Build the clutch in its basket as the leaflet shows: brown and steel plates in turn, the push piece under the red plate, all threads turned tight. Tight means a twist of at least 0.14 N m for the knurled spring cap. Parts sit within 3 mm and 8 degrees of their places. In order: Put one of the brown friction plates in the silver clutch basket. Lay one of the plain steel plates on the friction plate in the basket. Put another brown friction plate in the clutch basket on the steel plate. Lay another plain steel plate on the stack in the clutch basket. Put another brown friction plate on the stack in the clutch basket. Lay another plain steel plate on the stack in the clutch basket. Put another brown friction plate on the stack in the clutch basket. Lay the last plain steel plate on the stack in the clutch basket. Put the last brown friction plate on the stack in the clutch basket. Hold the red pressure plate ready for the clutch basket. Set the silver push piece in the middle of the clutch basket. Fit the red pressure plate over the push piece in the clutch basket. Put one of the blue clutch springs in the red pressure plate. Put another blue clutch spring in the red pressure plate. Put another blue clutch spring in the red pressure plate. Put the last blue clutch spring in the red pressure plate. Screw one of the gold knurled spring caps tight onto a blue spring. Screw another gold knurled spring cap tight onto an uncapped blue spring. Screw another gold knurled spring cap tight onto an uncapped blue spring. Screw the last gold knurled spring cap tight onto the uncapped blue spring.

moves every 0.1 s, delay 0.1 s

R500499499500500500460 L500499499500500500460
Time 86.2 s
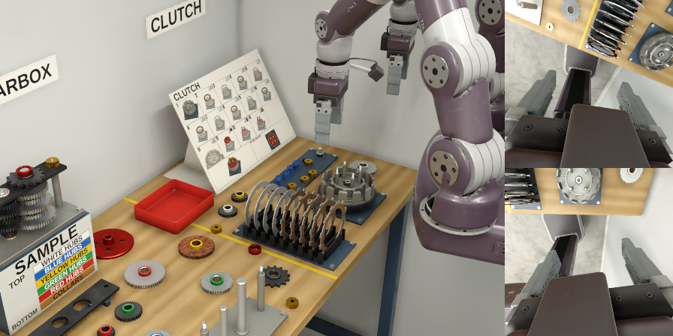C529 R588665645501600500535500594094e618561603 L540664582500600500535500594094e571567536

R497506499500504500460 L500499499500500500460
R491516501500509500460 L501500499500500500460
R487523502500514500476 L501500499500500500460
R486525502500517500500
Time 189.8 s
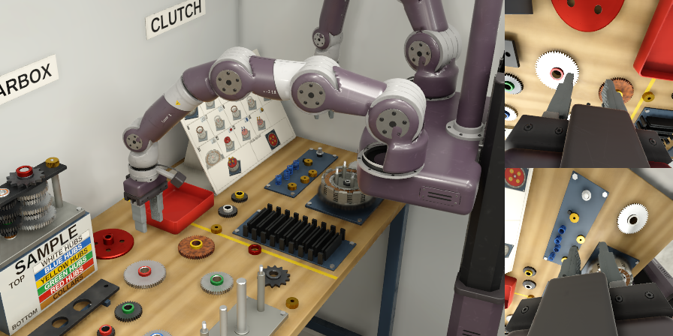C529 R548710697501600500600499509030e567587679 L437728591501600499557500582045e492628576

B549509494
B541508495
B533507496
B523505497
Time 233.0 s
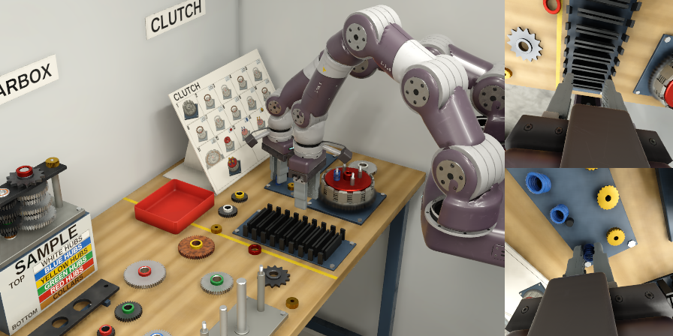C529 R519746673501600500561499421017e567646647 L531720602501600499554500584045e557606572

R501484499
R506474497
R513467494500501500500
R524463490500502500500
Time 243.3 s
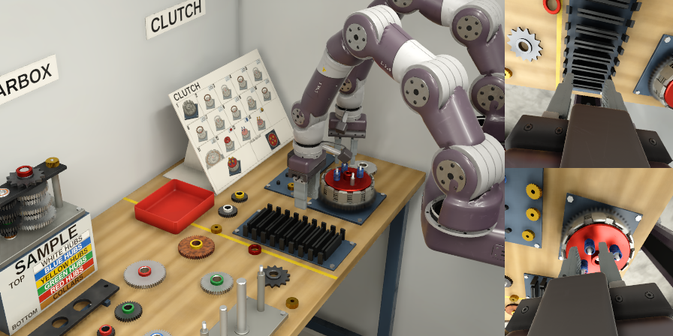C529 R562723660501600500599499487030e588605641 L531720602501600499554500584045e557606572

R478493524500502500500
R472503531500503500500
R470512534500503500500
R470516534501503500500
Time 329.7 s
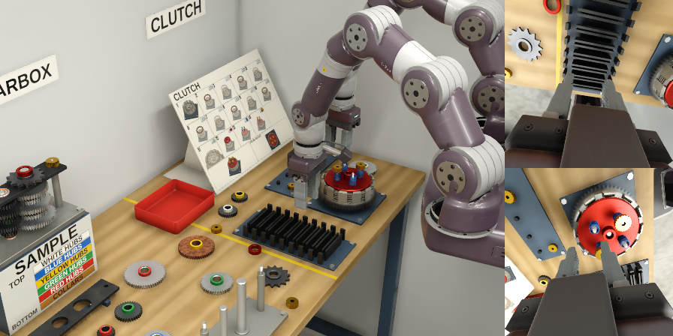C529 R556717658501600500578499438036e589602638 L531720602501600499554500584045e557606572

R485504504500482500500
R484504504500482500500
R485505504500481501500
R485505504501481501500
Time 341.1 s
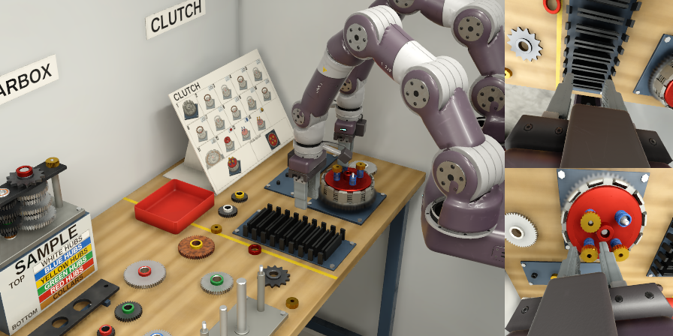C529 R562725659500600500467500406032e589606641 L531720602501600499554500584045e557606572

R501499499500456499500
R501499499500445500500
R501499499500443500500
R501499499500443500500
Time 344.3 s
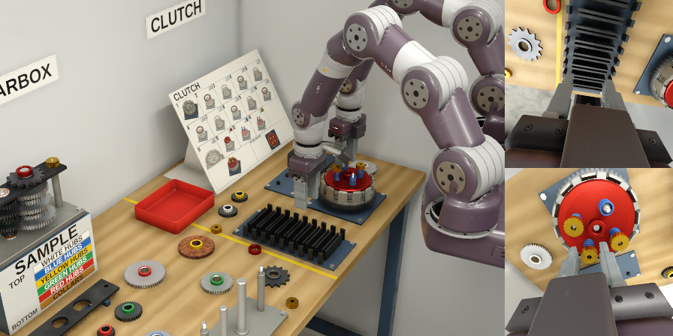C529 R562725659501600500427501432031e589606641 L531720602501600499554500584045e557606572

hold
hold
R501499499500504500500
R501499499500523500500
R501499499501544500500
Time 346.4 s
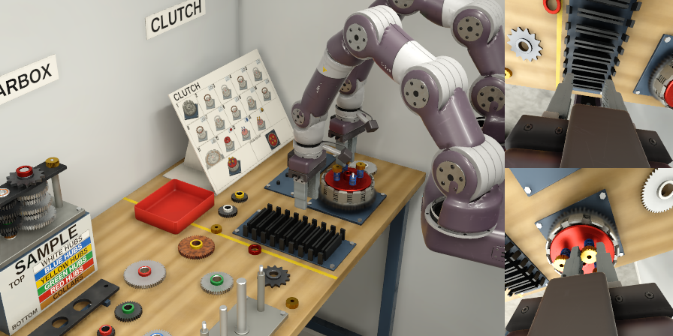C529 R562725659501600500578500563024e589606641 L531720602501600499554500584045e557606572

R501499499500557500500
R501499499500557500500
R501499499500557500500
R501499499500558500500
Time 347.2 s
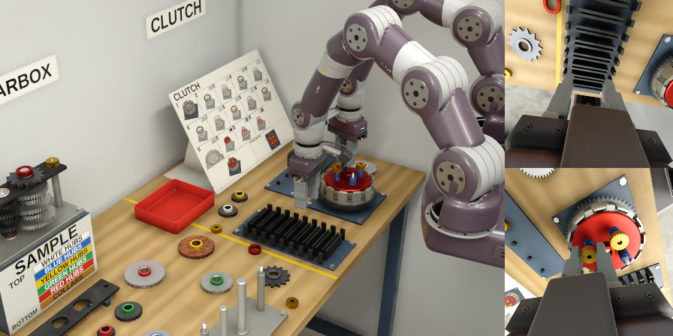C529 R562725659501600500557499418024e589606641 L531720602501600499554500584045e557606572

R501500499500557500500
R501500499500554500500
R501500499500534500500
R501500499500513500500
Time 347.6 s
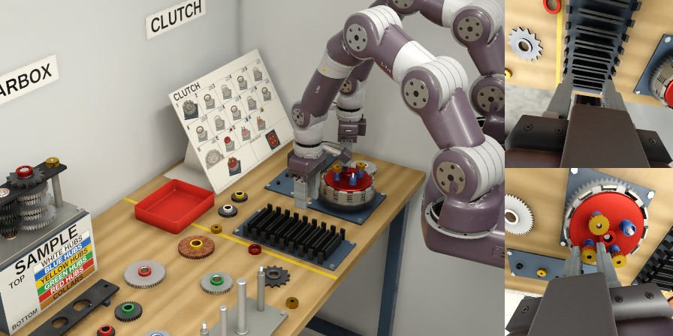C529 R562725659501600500479500402024e589606641 L531720602501600499554500584045e557606572

hold
hold
R501499499500500500510
R501499499500500500508
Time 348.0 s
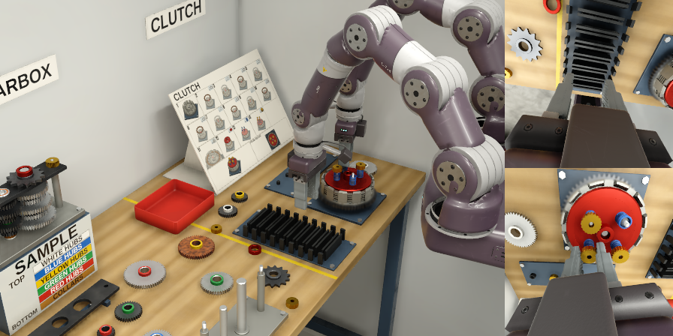C529 R562725659501600500468500405024e589606641 L531720602501600499554500584045e557606572

R500499499
hold
R500499499500487500500
R501499499500465500500
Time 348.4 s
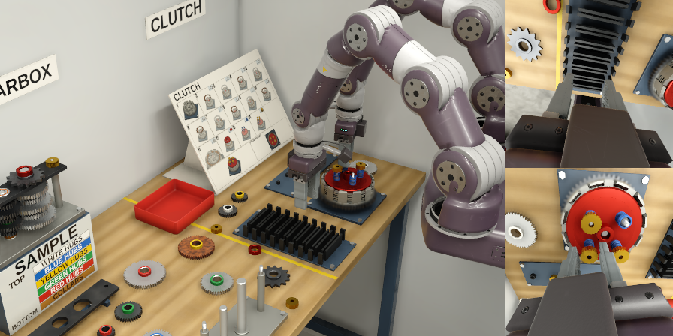C529 R562725659501600500467500405032e589606641 L531720602501600499554500584045e557606572

R501499499500450500500
R501499499500444500500
R500499499500443500500
R500499499500443500500
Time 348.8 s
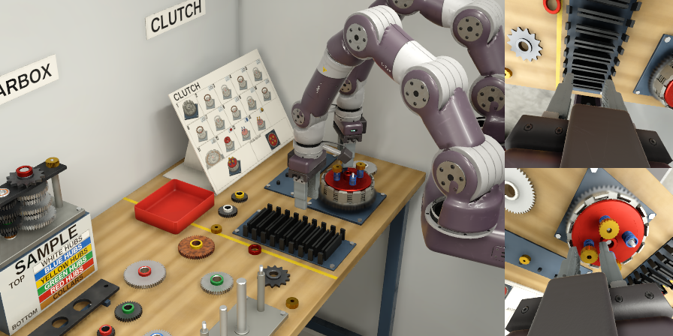C529 R563725659501600500529499404032e589606641 L531720602501600499554500584045e557606572

R501499499500443500500
R501499499500442500500
R501499499500443500500
R501499499500443500500
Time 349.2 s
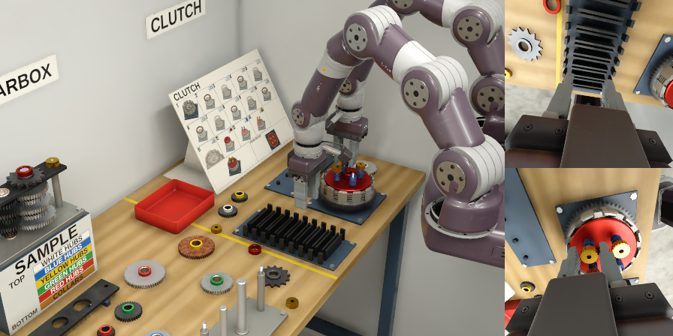C529 R562725659501600500590499457032e588606641 L531720602501600499554500584045e557606572

R501499499500444500500
R500499499500443500500
R500499499500443500500
R501499499500443500500
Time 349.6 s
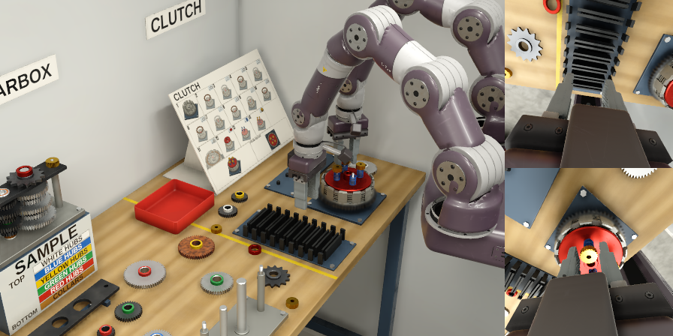C529 R562725659501600500593499537032e589606641 L531720602501600499554500584045e557606572

R501499499500444500500
R501499499500444500500
R501499499500443500500
R501499499500443500500
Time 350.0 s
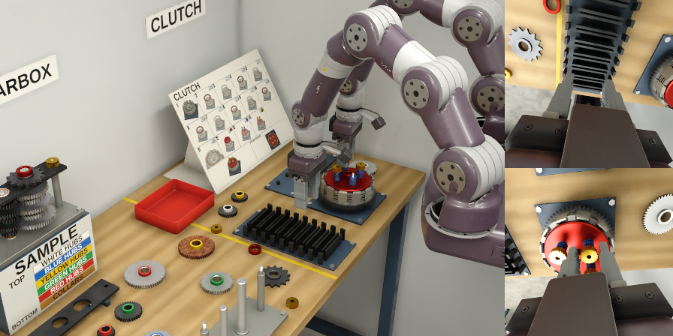C529 R562725659501600500536500593032e589606641 L531720602501600499554500584045e557606572

R500498499500443500500
R500498499500443500500
R500499499500443500500
R501499499500443500500
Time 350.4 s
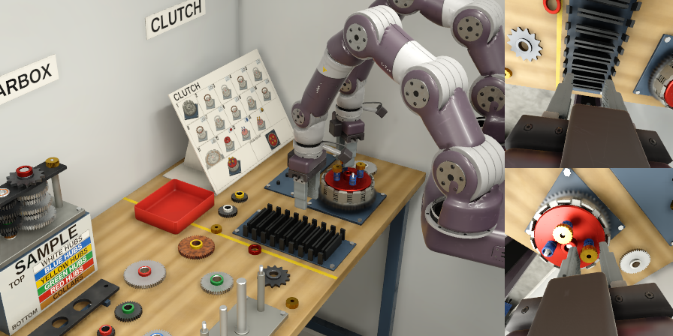C529 R562725659501600500455501589032e589606641 L531720602501600499554500584045e557606572

R501499498501443500500
R501499499501443500500
R501499499500443500500
R501499499500443500500
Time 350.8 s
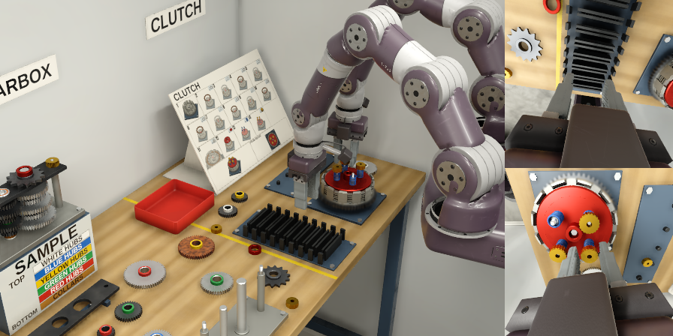C529 R562725659501600500404501528032e589606641 L531720602501600499554500584045e557606572

R500499499500443500500
R500499499500443500500
R501499499500456500500
R501499499500477500500
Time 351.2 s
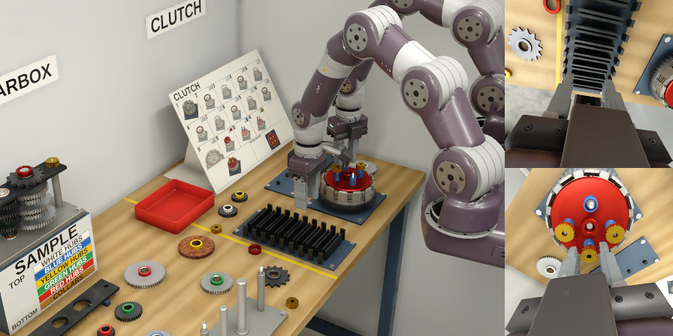C529 R562725659501600500414501449032e588606641 L531720602501600499554500584045e557606572

hold
hold
R501499499500500500468
hold
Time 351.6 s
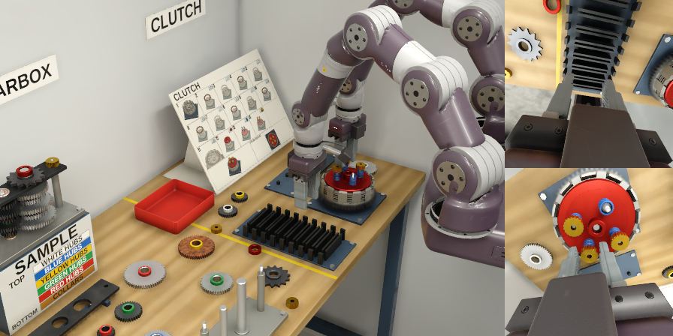C529 R562725659501600500427501432032e588606641 L531720602501600499554500584045e557606572

hold
hold
R501499499500513501500
R501499499500535500500
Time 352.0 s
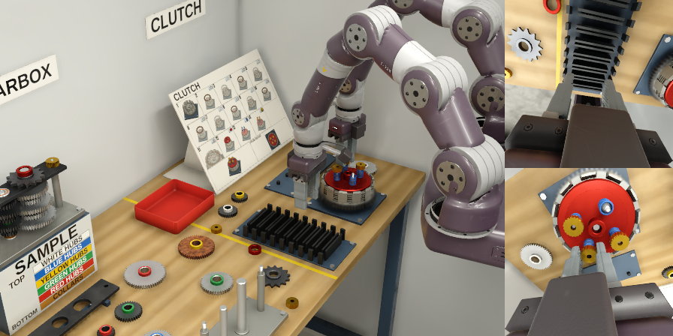C529 R562725659501600500426501433024e588606641 L531720602501600499554500584045e557606572

R501499499500551500500
R501499499500556500500
R501499499500557500500
R501499499501557500500
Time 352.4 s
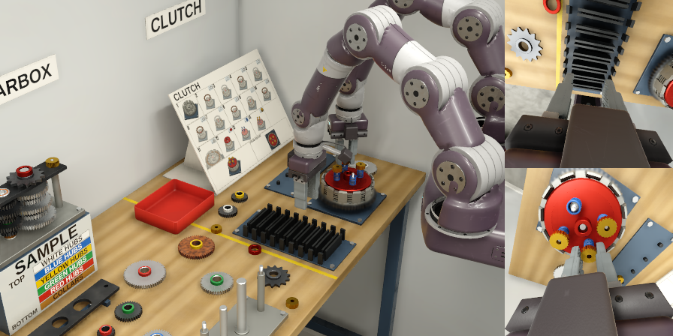C529 R562725659501600500400501498024e589606641 L531720602501600499554500584045e557606572

R501499499501557500500
R501499499500557500500
R501499499500557500500
R501499499500558500500
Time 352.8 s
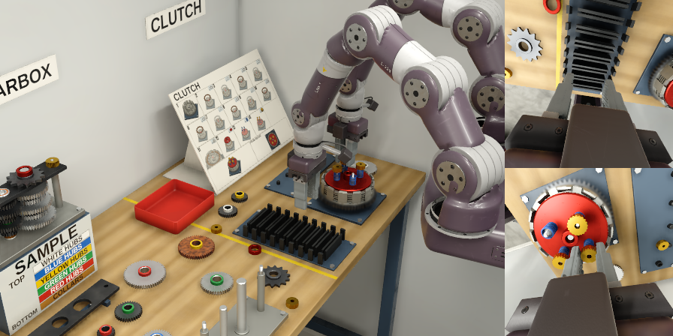C529 R562725659501600500431501572024e589606641 L531720602501600499554500584045e557606572

R501499499500557500500
R501499499500557500500
R501499499500557500500
R501499499500557500500
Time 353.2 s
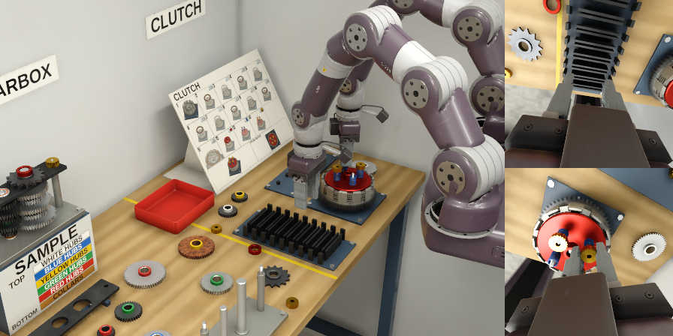C529 R562725659501600500507500600024e589606641 L531720602501600499554500584045e557606572

R501499499500557500500
R501499499500558500500
R501499499500557500500
R501499499500557500500
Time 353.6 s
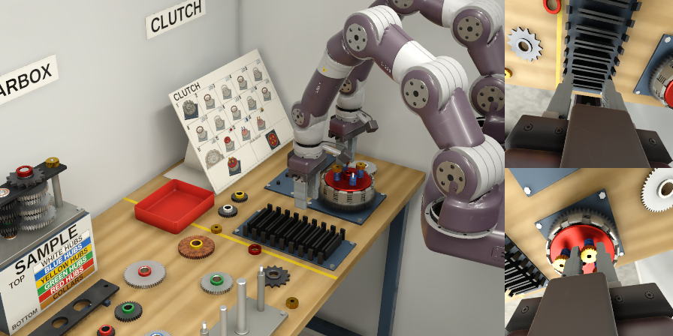C529 R562725659501600500578499562024e589606641 L531720602501600499554500584045e557606572

R501499499500557500500
R501499499500557500500
R501499499500557500500
R501499499500557500500
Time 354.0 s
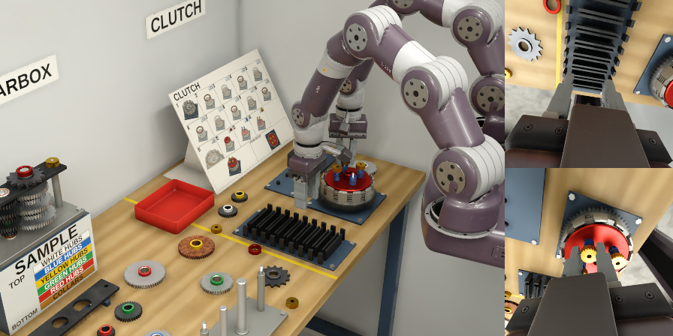C529 R562725659501600500599499484024e589606641 L531720602501600499554500584045e557606572

R501499499500556500500
R501499499500557500500
R501499499500557500500
R501499499500557500500
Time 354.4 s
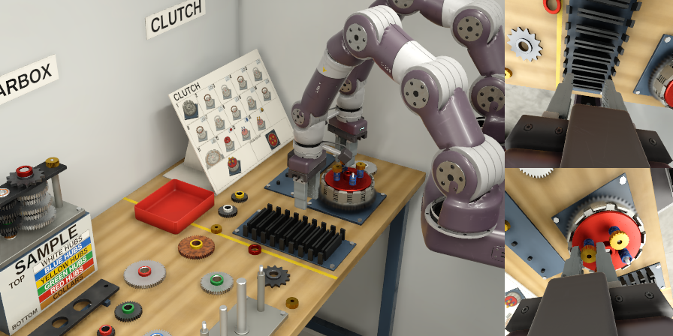C529 R562725659501600500556499417024e589606641 L531720602501600499554500584045e557606572

R501499499500557500500
R501499499500558499500
R501499499500545499500
R501499499500522500500
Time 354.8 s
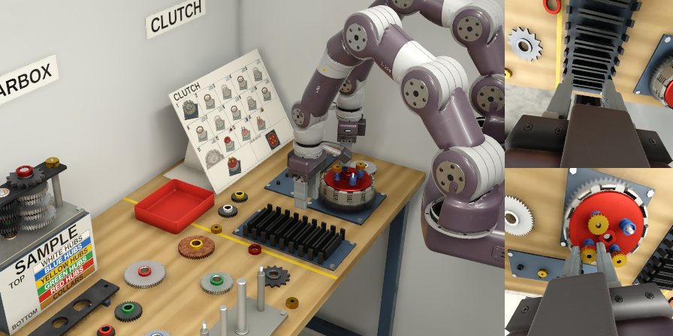C529 R562725659501600500478500403024e589606641 L531720602501600499554500584045e557606572

hold
R501499499500501500500
hold
hold
R501499499500500500510
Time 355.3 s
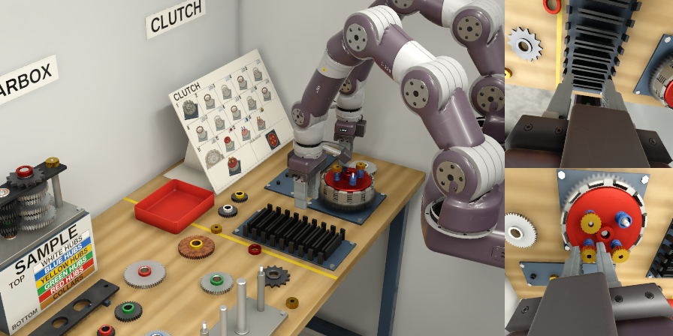C529 R562725659501600500467500406024e589606641 L531720602501600499554500584045e557606572

R501499499500500500508
hold
hold
R500499499501487500500
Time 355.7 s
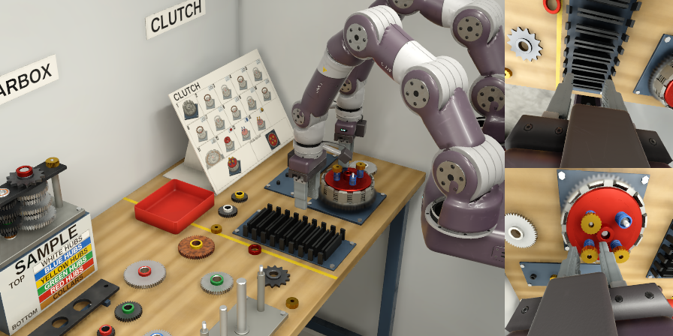C529 R563725659501600499467500406032e589606641 L531720602501600499554500584045e557606572

R500499499501466500500
R501499499500450500500
R501499499500443500500
R501499499500443500500
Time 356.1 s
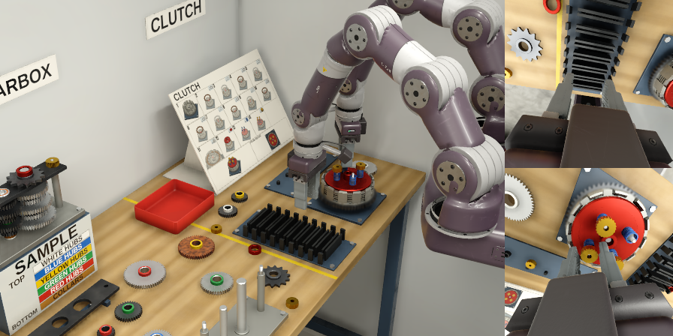C529 R562725659501600500518500402032e588606641 L531720602501600499554500584045e557606572

R500499499500443500500
R501499499500443500500
R501499499500442500500
R501499499500443500500
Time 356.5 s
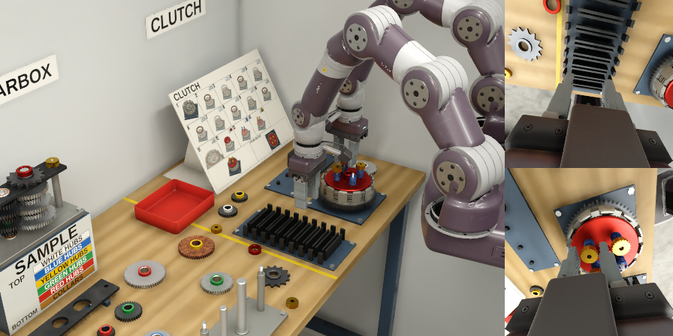C529 R563725659501600500585500447032e588606641 L531720602501600499554500584045e557606572

R500499499500443500500
R500499498500443500500
R501499498500443500500
R501499499500443499500
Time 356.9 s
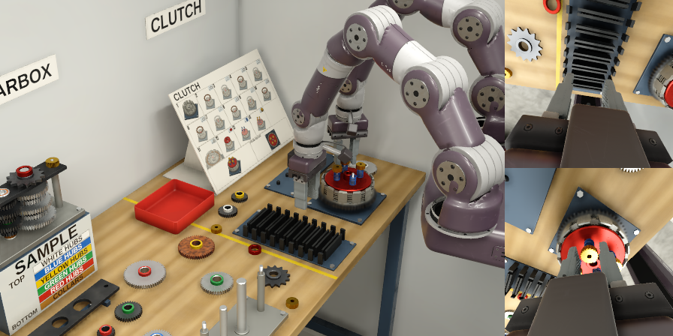C529 R562725659500600500596500527032e589606641 L531720602501600499554500584045e557606572

R501499499500443499500
R500499499500443500500
R501499499500443500500
R501498499500443500500
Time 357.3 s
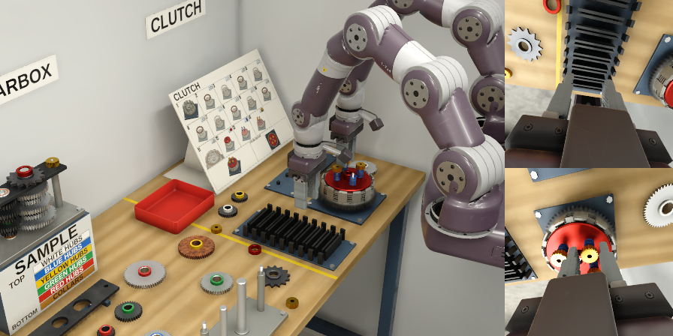C529 R562725659501600500545500589032e588606641 L531720602501600499554500584045e557606572

R501498499500443500500
R500499499500443500500
R500499499500443500500
R501499499500443500500
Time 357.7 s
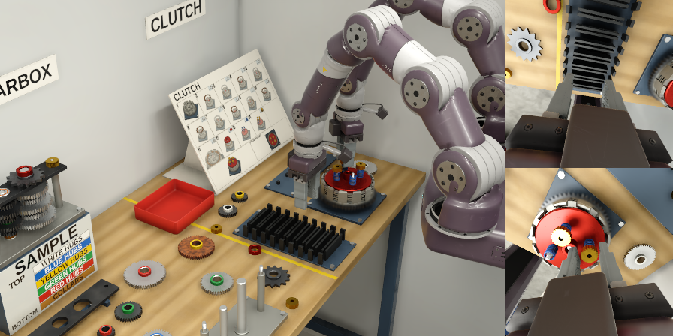C529 R562725659501600500465500594032e588606641 L531720602501600499554500584045e557606572

R501499499500443500500
R501499499500443500500
R500499499500443500500
R501499499500443500500
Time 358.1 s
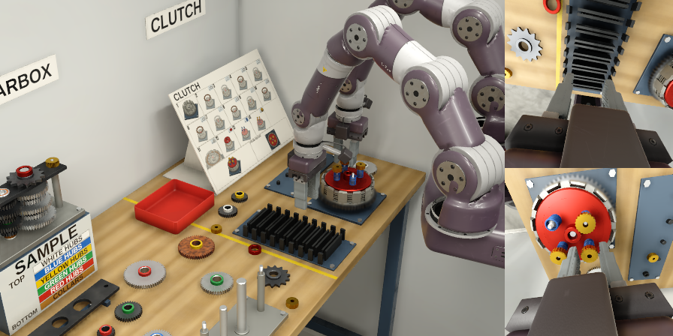C529 R562725659501600500407501537032e588606641 L531720602501600499554500584045e557606572

R501499499500444500500
R501499499500444500500
R500499499500443500500
R500499499500455501500
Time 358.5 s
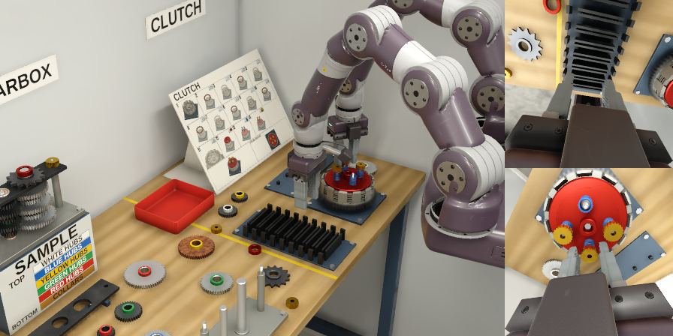C529 R563725659501600500409501458032e588606641 L531720602501600499554500584045e557606572

R501498499500477501500
R501499499500494500500
hold
R500499499500500500469
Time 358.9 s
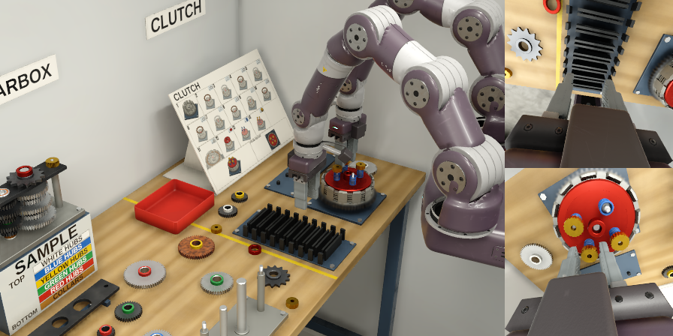C529 R562725659501600500427501432032e589606641 L531720602501600499554500584045e557606572

hold
hold
hold
R501499499500513500500
R501499499500534500500
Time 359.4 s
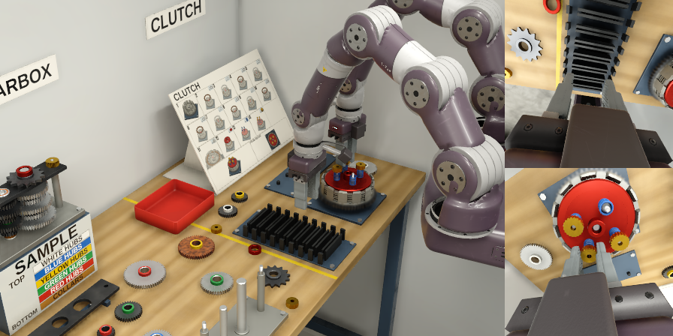C529 R562725659501600500427501432024e588606641 L531720602501600499554500584045e557606572

R501499499500550500500
R501499499501556500500
R501499499501558500500
R501499499500557500500
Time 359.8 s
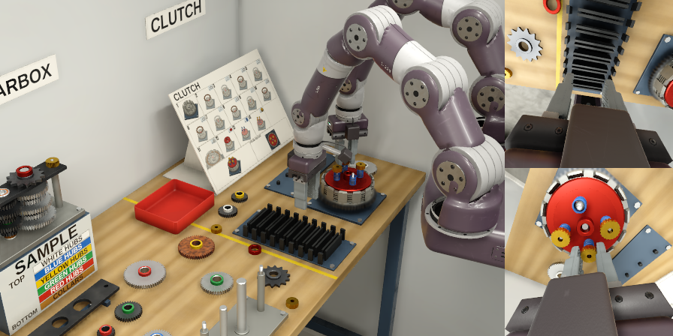C529 R562725659501600500401501488024e588606641 L531720602501600499554500584045e557606572

R501499499500557500500
R501499499500557500500
R501499499500557500500
R501499499500557500500
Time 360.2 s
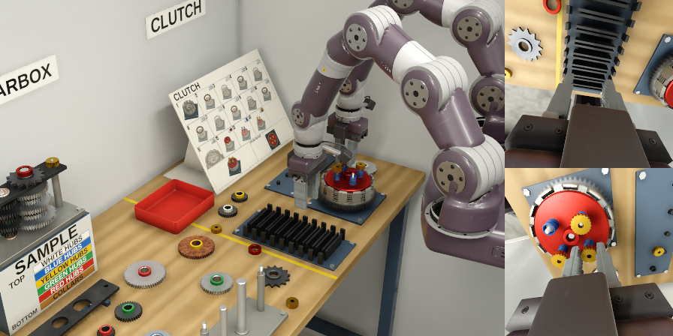C529 R562725659501600500424501565024e589606641 L531720602501600499554500584045e557606572

R501499499500557500500
R501499499500557500500
R501499499500557500500
R501499499500557500500
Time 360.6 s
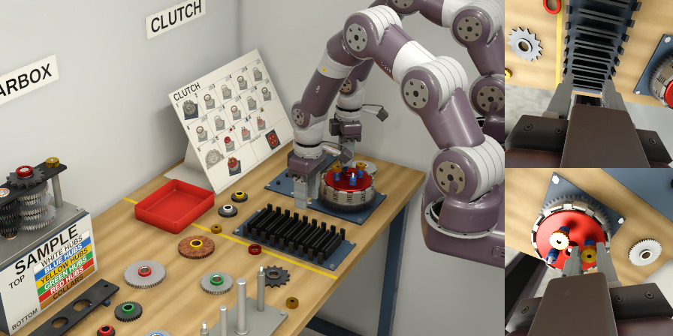C529 R562725659501600500496500600024e589606641 L531720602501600499554500584045e557606572

R501499499500557500500
R501499499500558500500
R501499499500557500500
R501499499500557500500
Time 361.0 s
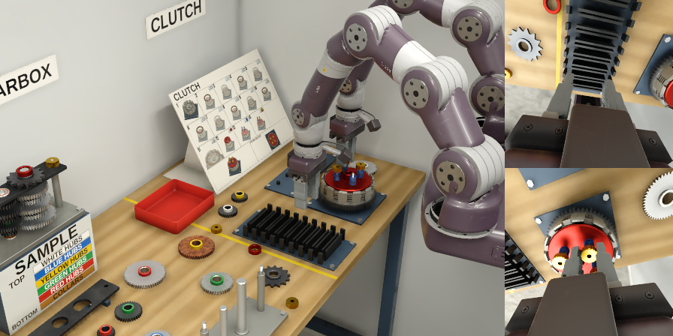C529 R562725659501600500571500570024e589606641 L531720602501600499554500584045e557606572

R501499499500556500500
R501499499500557500500
R501499499500557500500
R501499499500558500500
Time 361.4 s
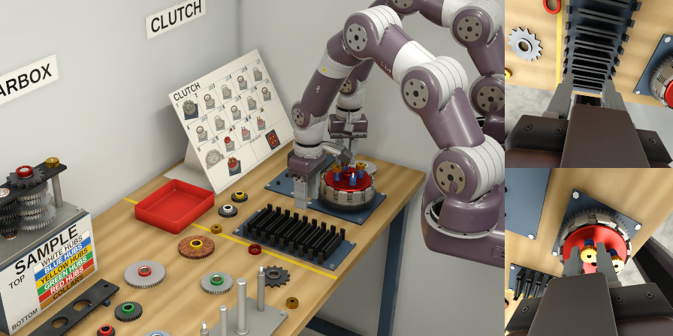C529 R562725659501600500600499496024e589606641 L531720602501600499554500584045e557606572

R501499499500558500500
R501499499500558500500
R501499499500557500500
R501499499500557500500
